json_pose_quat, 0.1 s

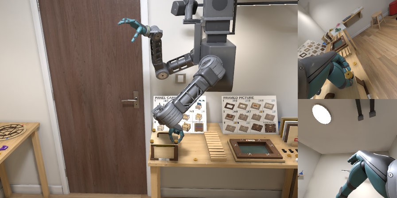R 503 91 834, 53 77 -34, 48 6 88, 96, tips 15 -12 123, 21 106 124, 4 106 125, -13 107 122. L 227 97 149, 1 0 -100, 99 14 1, 25, tips 15 -27 124, 24 -67 125, 6 -68 126, -10 -43 57. Base. Camera 210 1599 992, 11 -93 -35, -99 -11 -3
{"right": {"position": [0.503, 0.091, 0.834], "rotation": [0.067, 0.382, 0.725, 0.569], "gripper": 0.096, "thumb": [0.015, -0.012, 0.123], "index": [0.021, 0.106, 0.124], "middle": [0.004, 0.106, 0.125], "ring": [-0.013, 0.107, 0.122]}, "left": {"position": [0.227, 0.097, 0.149], "rotation": [0.005, 0.657, 0.754, 0.002], "gripper": 0.025, "thumb": [0.015, -0.027, 0.124], "index": [0.024, -0.067, 0.125], "middle": [0.006, -0.068, 0.126], "ring": [-0.010, -0.043, 0.057]}, "base": [0.000, 0.000, 0.000]}

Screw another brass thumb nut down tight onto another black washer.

{"left": {"position": [0.226, 0.097, 0.149], "rotation": [0.008, 0.452, 0.892, -0.002], "gripper": 0.026, "ring": [-0.010, -0.042, 0.059]}}
